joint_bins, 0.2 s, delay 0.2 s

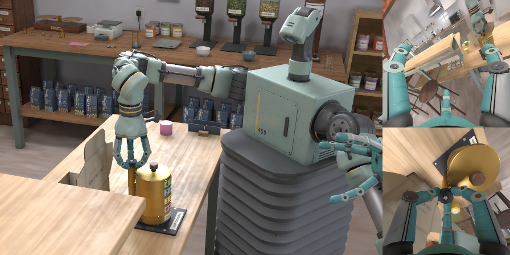R joints 100 34 -86 100 -122 121 140, 494 -156 177, 0 -1 -100, 43 91 -1, 23, tips 0 -21 146, 17 9 146, -14 12 146. L joints 19 44 77 144 -101 120 -120, 269 339 345, 80 -60 -7, -60 -80 -4, 142, tips 0 82 147, 71 -41 147, -71 -41 147. Torso joints 350. Base. Camera 1044 875 801, -54 -74 -40, -82 58 4

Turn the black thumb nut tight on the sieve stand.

128 128 128 128 128 128 128 15 128 128 128 128 128 128 128 128 128 128 128 128 128 128 128 128 255 128 128 128 128 128 128 128 128 128 128 128 128 128
